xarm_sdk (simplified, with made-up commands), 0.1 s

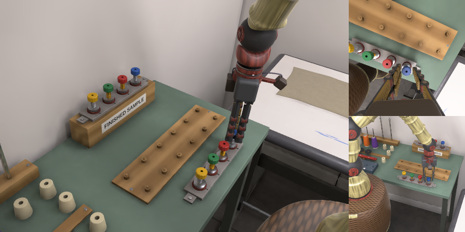R 368 -331 66, 0 0 -100, 44 -90 0, 35. Camera 147 349 623, 42 -68 -60, -82 -57 7
arm.set_servo_cartesian([368.0, -330.7, 66.2, -180.0, 0.1, 26.3])
arm.set_gripper_position(227)

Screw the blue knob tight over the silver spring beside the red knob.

arm.set_servo_cartesian([368.6, -330.2, 65.6, -179.9, 0.1, 36.6])
arm.set_gripper_position(124)
